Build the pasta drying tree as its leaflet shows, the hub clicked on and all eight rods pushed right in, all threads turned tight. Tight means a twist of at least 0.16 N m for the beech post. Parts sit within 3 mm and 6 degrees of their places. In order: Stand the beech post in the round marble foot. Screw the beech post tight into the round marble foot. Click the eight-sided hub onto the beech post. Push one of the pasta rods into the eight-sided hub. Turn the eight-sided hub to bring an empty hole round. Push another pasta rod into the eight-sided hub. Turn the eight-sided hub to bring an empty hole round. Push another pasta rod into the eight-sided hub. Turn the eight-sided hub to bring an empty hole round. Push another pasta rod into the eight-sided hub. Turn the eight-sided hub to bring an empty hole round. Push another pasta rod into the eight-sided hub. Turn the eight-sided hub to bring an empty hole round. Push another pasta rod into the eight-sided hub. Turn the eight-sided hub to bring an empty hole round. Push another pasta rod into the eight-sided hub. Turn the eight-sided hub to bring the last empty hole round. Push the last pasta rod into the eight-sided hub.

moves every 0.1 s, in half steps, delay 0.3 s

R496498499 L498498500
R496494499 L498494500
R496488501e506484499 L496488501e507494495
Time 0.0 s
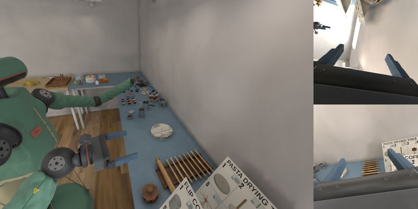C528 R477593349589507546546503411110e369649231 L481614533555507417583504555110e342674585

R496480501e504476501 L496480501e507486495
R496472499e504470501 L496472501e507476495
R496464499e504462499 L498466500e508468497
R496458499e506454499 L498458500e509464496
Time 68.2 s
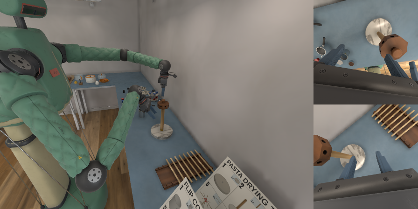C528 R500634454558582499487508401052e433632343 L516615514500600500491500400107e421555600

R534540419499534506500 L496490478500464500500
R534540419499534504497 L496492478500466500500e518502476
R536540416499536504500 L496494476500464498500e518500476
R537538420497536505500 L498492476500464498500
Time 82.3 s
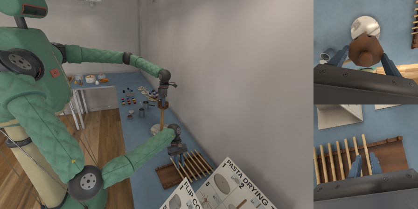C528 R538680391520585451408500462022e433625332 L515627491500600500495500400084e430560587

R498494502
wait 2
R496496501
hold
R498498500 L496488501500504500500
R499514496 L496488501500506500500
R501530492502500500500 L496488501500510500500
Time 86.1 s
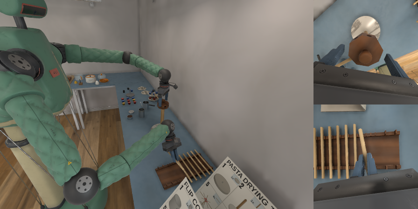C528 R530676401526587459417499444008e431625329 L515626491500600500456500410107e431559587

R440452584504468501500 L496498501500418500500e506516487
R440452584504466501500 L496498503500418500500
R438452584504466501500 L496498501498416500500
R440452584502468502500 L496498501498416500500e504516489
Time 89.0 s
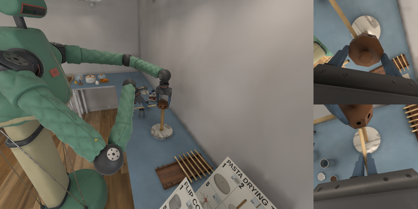C528 R484630481551584517532500405008e450617351 L515627491500600500590500456084e430564586

R505496503
R511496506
R512498508498500500500
R511498506
R509496505
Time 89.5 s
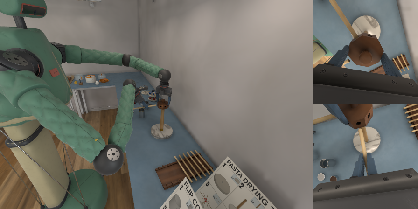C528 R484630481551584517532500405008e450616351 L515627491500600500590500456084e430564586

R507496505
R507496505
R509496505
R513498506
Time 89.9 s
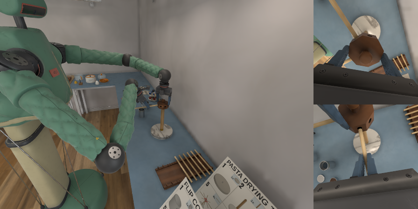C528 R487630482551585516532499405008e451616352 L515627491500600500590500456084e430564586

R520498509
R522498508502498498500
R522500508e502504510
R522500508501500496500
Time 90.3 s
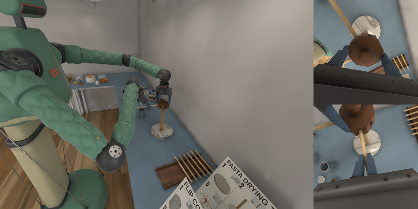C528 R489630483550585516532499405008e452615353 L515627492500600500590500456084e430564586

R518500509501502496500
hold
R507498503502500498500
hold
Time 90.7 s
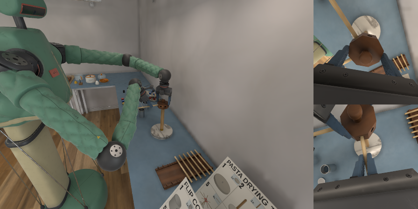C528 R493630484551584517532500405008e452615354 L515627492500600500590500456084e430564586

hold
R507498503501500496514
L496504501
R505498503500500498500
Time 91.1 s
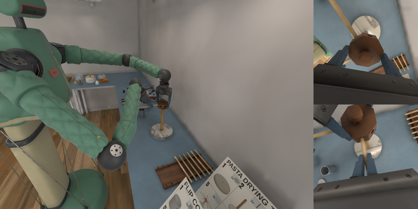C528 R494630485551584517531500405008e452615355 L515627492500600500590500456084e430564586

hold
R494494501
R489480498
R484462493
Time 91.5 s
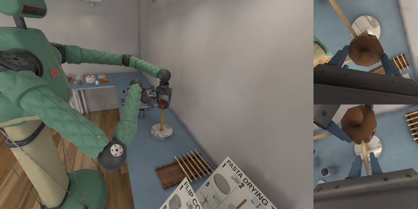C528 R495630485552584517531500405022e452615355 L515627492500600500590500456084e430564586

R486450476500506502500 L498496500
R494446454501516504500 L498488500
R509456427501524506500 L498488500500504500500
R522468407501530508500e485490452 L498488500500508498500
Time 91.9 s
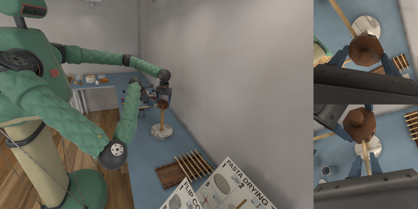C528 R493627484553583517531499405022e453614355 L515627492500600500590500456084e430564586

R530478395502534510500e478492447 L496488501500516498500
R534486396500536510500e481490449 L498488498500524498500
R539494400499534508500e481490453 L498488498500530498500
R541498401499534506500 L498488500500532498500
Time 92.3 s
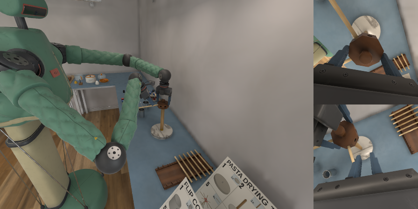C528 R496617469551586509515502401022e452610346 L515627492500600500589500454084e430564586

R544504403499536504500 L496488503500534500500
R546510406499536504500 L496488503500534500500
R547522410499536504500 L496488503500532500500e506494491
R549534412499536504500 L496488503500532500500e506494491
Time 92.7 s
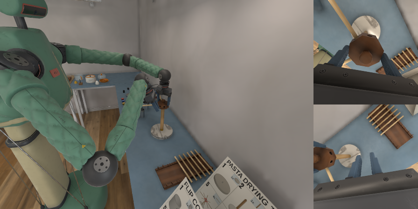C528 R505616446546589497488503401022e447608333 L515627491500600500579500438084e430564586

R548544418498536500500 L496488503500534500500e508496488
R549552424496536499500 L498488500500532500500e508496488
R549562432496536499500 L498488500500532500500
R548566441496536499500 L496488501500532500500
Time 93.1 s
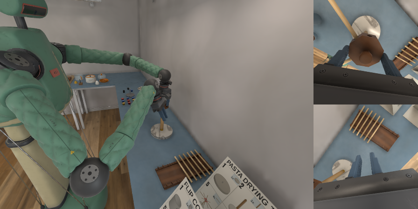C528 R516622426540591485461501408022e442606325 L515627492500600500562500421084e430562587

R545572447495536497500 L496488503500532498500
R544578451495536497500 L496488503500532498500
R541582458495534495500 L496488503500532500500
R540588462493532493500 L496488501500532500500
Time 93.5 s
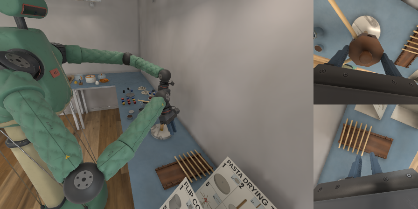C528 R528635410534590472437499422022e439609323 L515627491500600500541500409084e430561587

R537588469493532493500 L496488501500532500500
R534588476495532493500 L496488501500532500500
R529584481495528495500 L496488503498528500500e508496488
R520576486495522495500 L496488501498524500500
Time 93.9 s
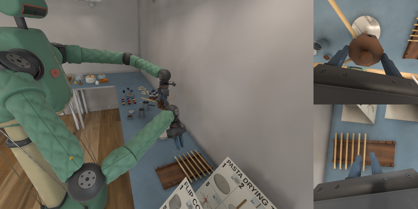C528 R538655399527588460419498441022e438615327 L515627491500600500519500402084e430561587

R509562494497512496500 L498488500500520498500
R500542500 L498488500500512500500
R498518502
hold
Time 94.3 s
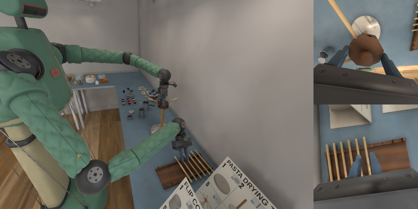C528 R545674394520585452408499461022e439621336 L515627492500600500498500400084e430560587

hold
R496496503
L496488501
hold
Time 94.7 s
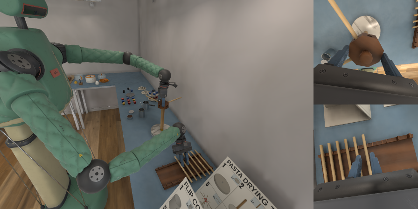C528 R546680394520585451408500462022e438623338 L515627492500600500494500400084e430560587

R498504498 L496488501498504500500
R501522494 L496488501498506500500
R503536491 L496488501500512500500
R501542494 L496488501500518500500
R499540494 L496488501500522500500
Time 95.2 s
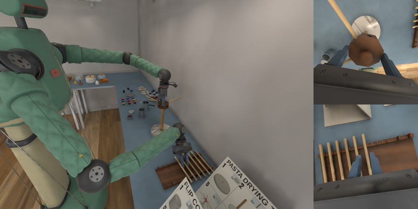C528 R546682394520585451408500462022e438623338 L515627492500600500493500400084e430560587

R498532498 L496488503500524500500
R498522500500502498477 L496488503500526500500
L496488503500526500500
R496498503500500500500 L496488501500526500500
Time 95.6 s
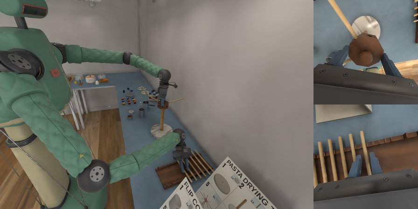C528 R547692392520585451408500462022e437626339 L515627491500600500481500402084e430560587

L496488501500524500500
L498488500500518500500e506498489
L498488500500512500500e508494488
L496488501500508498523e508498488
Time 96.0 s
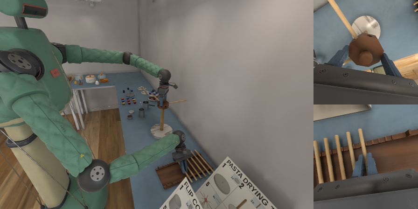C528 R547694392520585451407500462009e437627341 L515627491500600500463500407084e430560587

Le506508489
hold
L496490503500502500500
hold
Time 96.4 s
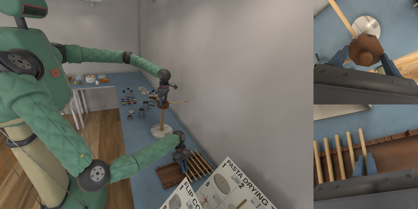C528 R547694392520585451407500462008e437627341 L515627491500600500457500410084e431558587

hold
L498500502
hold
hold
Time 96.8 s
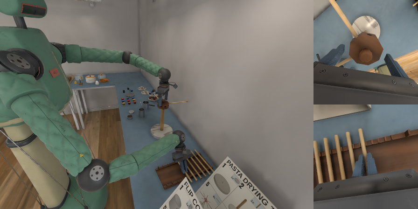C528 R547694392520585451407500462008e437627341 L514625491500600500456500410107e431558587

hold
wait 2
R498494500
hold
hold
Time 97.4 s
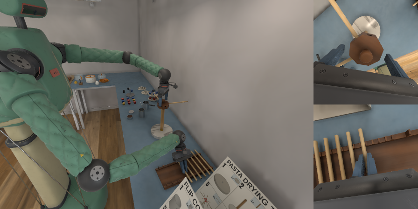C528 R547694392520585451407500462008e437627341 L515626491500600500456500410107e431558587

hold
R496474501
R494452503500498500500
R481438522502490502500
R465432541505480503500
R451432557505472505500
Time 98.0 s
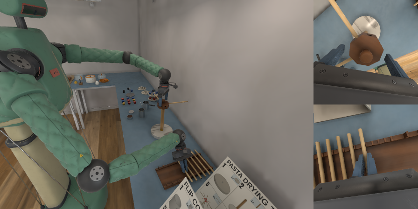C528 R547690392520585451408500462008e437626340 L515626491500600500456500410107e431558587

R441438567505468507500 L496496503500494500500
R436442574505468507500 L498496502500464500500
R434446577505468507500 L498498502500434500500e508510486
R433450579505466505500 L498498500498420500500
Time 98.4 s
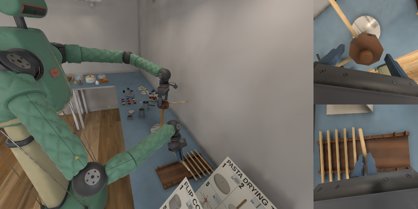C528 R539677402526587458415499447008e436623334 L515626491500600500456500410107e431558587

R433452579505466503500 L498496500498418500500
R431452579505466503500 L496496501500418500500
R432452577502468502500 L496498501500420500500e506514487
R429452580502468502500 L496498501500416500500
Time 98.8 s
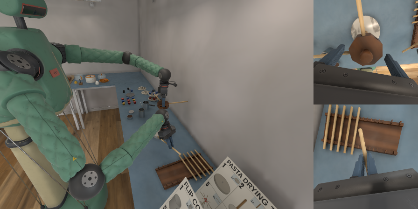C528 R524666418532589468432499427008e435622331 L515626491500600499505499400107e430559587

R431454579504468501500e510508525 L496496503500418500500e506512489
R433452579504466499500e513508528 L496498503500418500500
R431450581502464498500 L498498500500422500500
R435450579502466498500 L498502500500454500500
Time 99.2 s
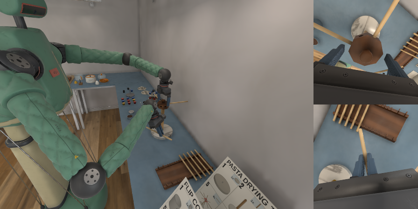C528 R511657433537590478449499414008e436621332 L515625491500600500557500418107e430562586

R433450579502464498500 L498506500500484500460
R435452579499464496500 L498502500500498500460
R437450578501464496500 L498500500500500500460
R442452573501464494500 L498498500500500500460
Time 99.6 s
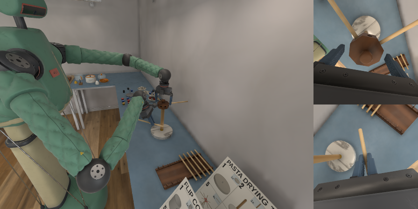C528 R495645452543590491477502403008e439622337 L515626491500600500590500457107e430564586

R449454568499462492500 L498498500500500500490
R459464556498464490500 L498498500500502500490
R472470548500466490500e515492518 L498498500500500500490
R490478536501468492500 L498500500
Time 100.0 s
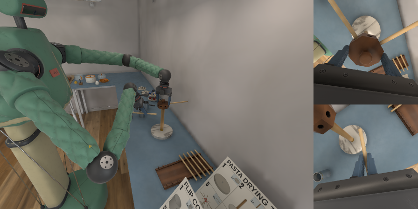C528 R482635469548588504505502400008e444620345 L515627491500600500590500457084e430564586

R510488523499476494500 L498504500
R527494515500486498500
R533498512
R520498509
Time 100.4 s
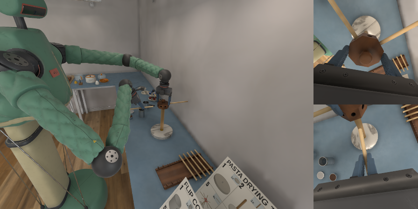C528 R478630478551585516530500405008e448617349 L515627491500600500590500457084e430564586

hold
R498496500
R498496500
hold
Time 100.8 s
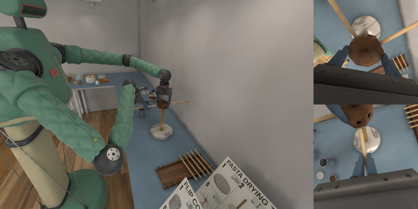C528 R483630480550584518534500406008e450615349 L515627491500600500590500457084e430564585

hold
R498498500
R498500500
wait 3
R505496503500500498500
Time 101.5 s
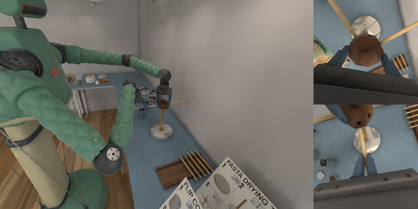C528 R484630480551584518533500406008e450615349 L515627491500600500590500457084e430564585

R511496506502500498500
R514496508
R511496506
R509496505
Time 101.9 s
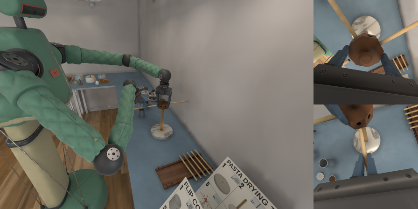C528 R485630481551584518534500406008e450615349 L515627491500600500590500457084e430564585

R507498503
R507498505
R509498505
R513496506
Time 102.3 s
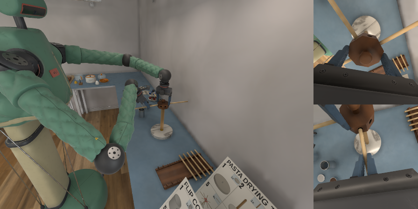C528 R488630482551584518533500406008e451614350 L515627491500600500590500457084e430564585

R522498508
R528498511
R524498510501500496500
R520498509
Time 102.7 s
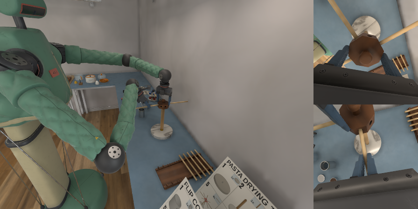C528 R489630482550584518533500406008e452614351 L515627491500600500590500457084e430564585

R518498509501502494500
hold
hold
hold
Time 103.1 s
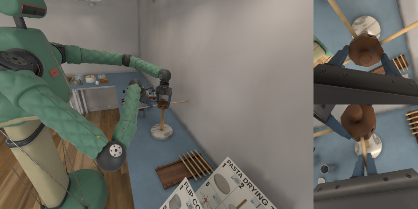C528 R494630484552584518533500406008e453613352 L515627491500600500590500457084e430564585

R507498503502500498514
hold
hold
hold
R492486499
